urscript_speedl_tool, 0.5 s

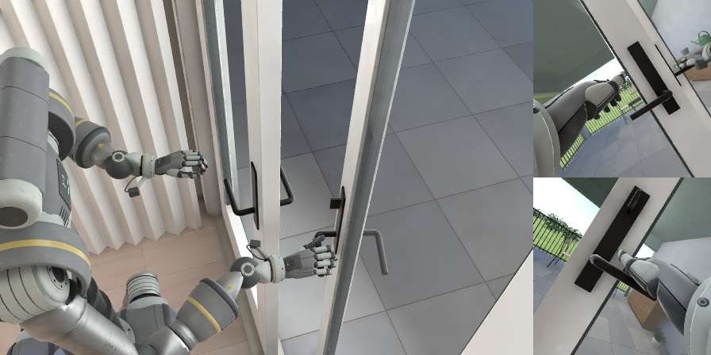R 122 1189 691, 66 71 25, 73 -68 2, 0, tips 54 80 67, 19 68 88, 4 71 94, -11 66 88, -27 58 77. L -192 1129 905, 70 71 -5, -71 68 -18, 0, tips 54 -80 67, 20 -68 88, 4 -70 93, -11 -66 89, -27 -57 77. Camera 2103, -1 78 63, 100 1 0

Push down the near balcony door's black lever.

speedl(in_tool([-0.002, -0.011, 0.013, 0.00, 0.00, 0.00]), a=5) # right
rq_move(255) # right
set_thumb([0.000, 0.000, 0.000]) # right
set_index([0.000, 0.000, 0.000]) # right
set_middle([0.000, 0.000, 0.000]) # right
set_ring([0.000, 0.000, 0.000]) # right
set_little([0.002, -0.002, -0.003]) # right
speedl(in_tool([-0.024, 0.025, -0.035, 0.00, 0.00, 0.00]), a=5) # left
rq_move(255) # left
set_thumb([0.000, 0.000, 0.000]) # left
set_index([0.000, 0.000, 0.000]) # left
set_middle([0.000, 0.000, 0.000]) # left
set_ring([0.000, 0.000, 0.000]) # left
set_little([0.000, 0.000, 0.000]) # left
